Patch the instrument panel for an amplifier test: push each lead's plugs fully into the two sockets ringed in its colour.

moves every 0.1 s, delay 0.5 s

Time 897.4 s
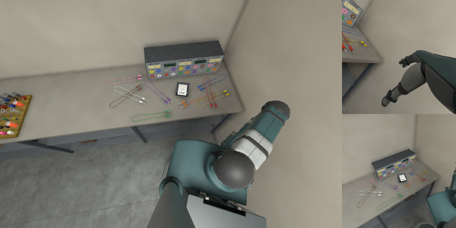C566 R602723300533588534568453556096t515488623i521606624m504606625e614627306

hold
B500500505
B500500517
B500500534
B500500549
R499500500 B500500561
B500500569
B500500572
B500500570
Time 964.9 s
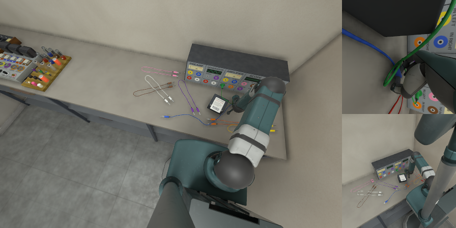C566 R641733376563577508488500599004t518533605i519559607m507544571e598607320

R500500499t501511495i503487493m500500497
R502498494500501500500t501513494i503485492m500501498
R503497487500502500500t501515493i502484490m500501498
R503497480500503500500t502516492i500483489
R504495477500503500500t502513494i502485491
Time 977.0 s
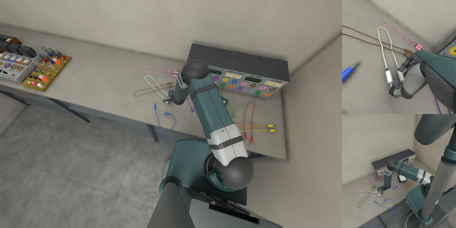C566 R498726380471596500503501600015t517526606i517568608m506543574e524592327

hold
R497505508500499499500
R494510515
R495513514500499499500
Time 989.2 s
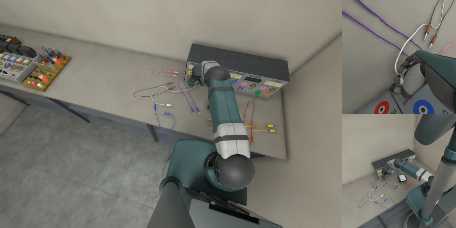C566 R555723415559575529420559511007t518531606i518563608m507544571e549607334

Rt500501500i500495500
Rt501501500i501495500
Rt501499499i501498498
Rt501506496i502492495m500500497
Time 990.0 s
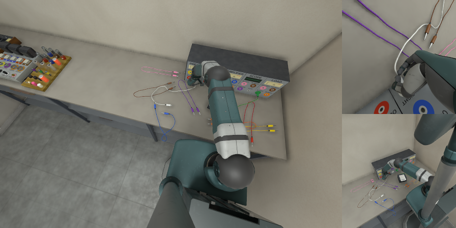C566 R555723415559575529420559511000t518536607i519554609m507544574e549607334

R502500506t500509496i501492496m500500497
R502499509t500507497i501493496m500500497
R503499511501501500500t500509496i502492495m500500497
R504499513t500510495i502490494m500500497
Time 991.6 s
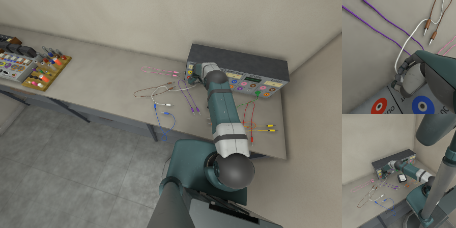C566 R556724420559575528420559511000t520537605i520553607m507545563e550613336

R498499498t497490503
R494494494500499500500t499497500i499502500
R491488493500498500500t500501499m500500501
R493491495i500499500
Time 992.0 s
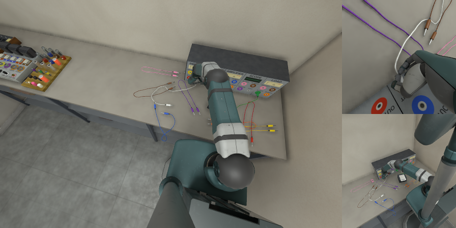C566 R556723419559575529420559512000t520536605i519557607m506543568e550611335

hold
hold
R500500500
R499499499t500498500i500501500
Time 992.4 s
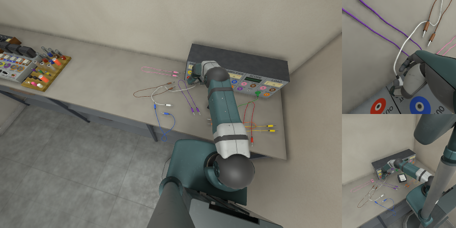C566 R554721417559575530420559511015t517526608i517567608m506544574e549608334

R493498498500499500500
R486497497500497500500
R478499496500496500500
R473501496501496500500
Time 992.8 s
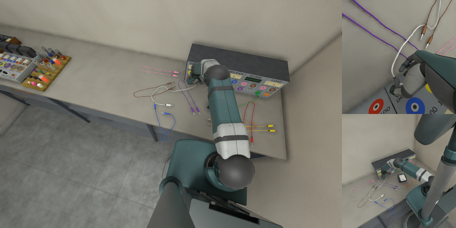C566 R553720416559575530420559510013t517528607i517567608m506543574e548605334

R468504497504500502500
R466505498508506505500
R466506498511510508500
R467505498512511509500
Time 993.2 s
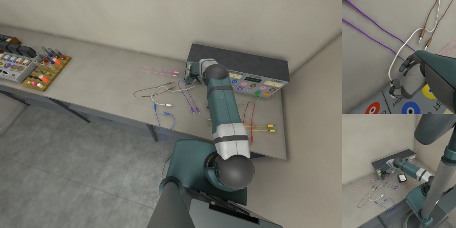C566 R549719415558575532420559508015t517526607i517568608m506544574e547604334

R468505497512511510500
R468505497512511511500
R469505498511510512500
R469505498511509513500
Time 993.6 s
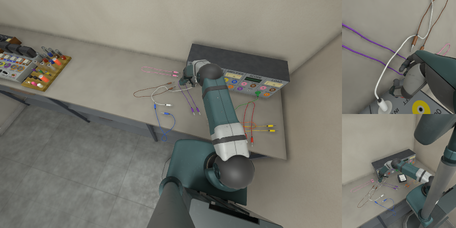C566 R536721415556575536417554515015t517526607i517568608m506544574e540603333

R470505498510509514500
R470505497510509514500
R471505497509508515500
R472505498508507514500
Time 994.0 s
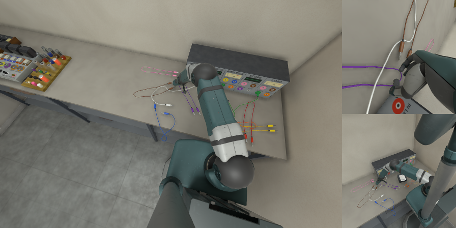C566 R523723414550577540414536537015t517526607i517568608m506544574e535601332

R482503499505504509500
hold
R499500499501500501500
hold
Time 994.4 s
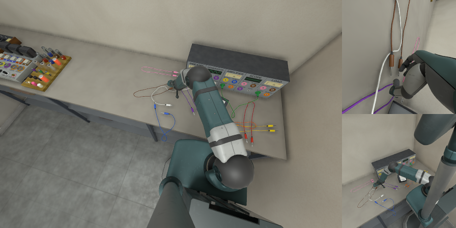C566 R510725413540580545415513552015t517526607i517568608m506544574e529604331

hold
R500506500496503502500
R500512500493506504500
R500513500495505504500
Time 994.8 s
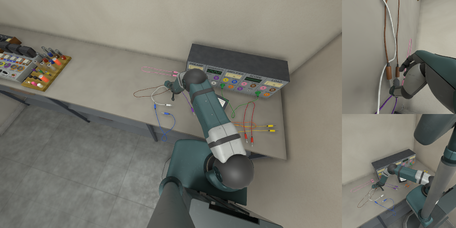C566 R504726413533581548417500556015t517526607i517568608m506544574e526606330

R500512499
R500509499
R500507500
R500504500
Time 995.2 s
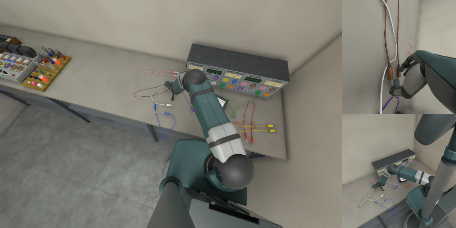C566 R503729413532584543420500560015t517526607i517568608m506544574e526608330

hold
hold
hold
R500499500t500505500i500495500
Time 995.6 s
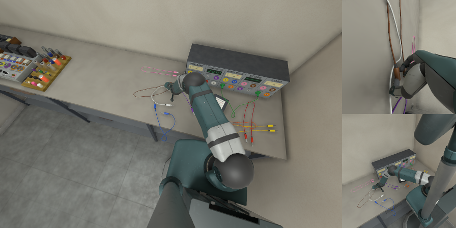C566 R503733412532585541421500561015t517526607i517568608m506544574e526612330

hold
R500499500i501495500
R500499500i501495500
Ri501495500
R500499500t500498500i500495500
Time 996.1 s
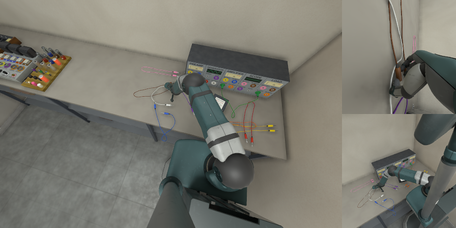C566 R503734412532585542421500561014t517527607i517567608m506544574e526613330

Rt500501498i500497498m500500499
Rt501508496i501492495m500500497
R500499500t502515493i503488492
R500494500t502515493i503488493m500500497
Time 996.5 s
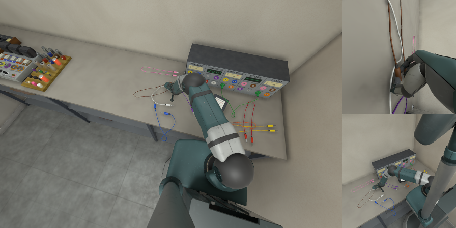C566 R503733412532585542421500561007t517531607i518562608m506544574e526612330

R500489499t502517492i502485492m500500497
R499485497m500500497
R497485493500499500500m500500497
R492488486500498500500i500484490m500500497
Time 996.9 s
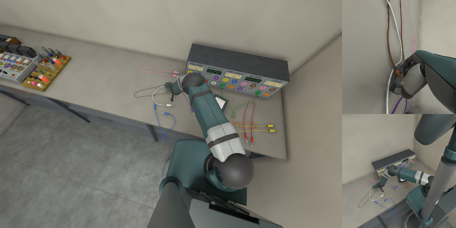C566 R503733412532585542421500561004t517531606i519558607m506544572e526612330

R488493478500497500500t504516491m500500497
R485497472500496500500
R484500470500495500500m500500497
R485504472500495500500
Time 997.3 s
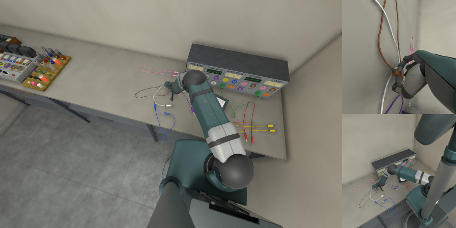C566 R503728412531585542421499561002t516534606i521558608m506544569e526608330

R487508476499496500500
R491512484t501516490m500501499
R495515492500499500500
R499514498
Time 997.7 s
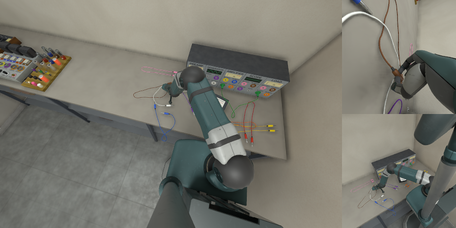C566 R497726401529585544417499556002t518533607i518558608m506544565e522600328

R500511500
hold
hold
R500502499
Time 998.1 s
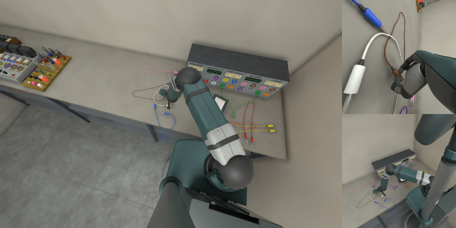C566 R493730394527585544415500553003t518533607i518558608m506544563e519601327

hold
R500500500500500500500
Rt500516490
hold
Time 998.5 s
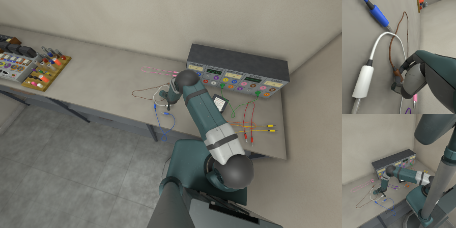C566 R493733394527585545415499553003t518533607i518558608m506545563e518605327

hold
Rt501513493i503486491
Rt500506498i501494497
R501502500t500499500i500501500
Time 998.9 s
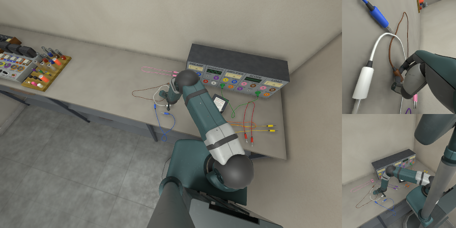C566 R492733393527585545415499553003t517534606i518558608m506545563e518605327

Rt501497501i500503500
Rt501495500i500504499
Rt500490500i499511499m500499504
Ri499509500m500500506
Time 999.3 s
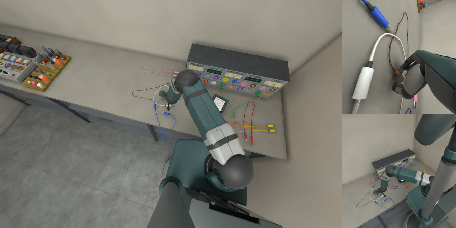C566 R493733393527585545415499553002t516534606i518558608m506545563e518605327

Rt500497500i499506500m500500506
Ri500501500m500500506
R500499500m500499505
R500498500m500499504
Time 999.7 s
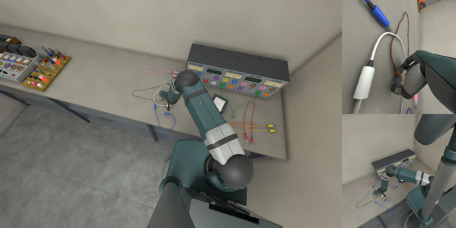C566 R493733393527585545415499553008t517530607i518562608m506545563e518605327

R501493500
R501488500
R500482500
R500479499
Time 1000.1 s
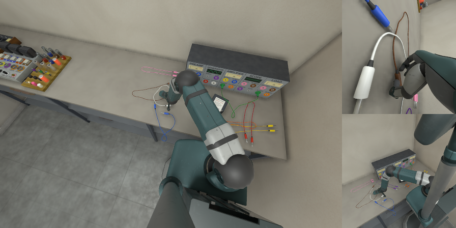C566 R493733393527585545415499553017t517525607i517569608m506544571e518605327

R500484500
hold
hold
R501500500
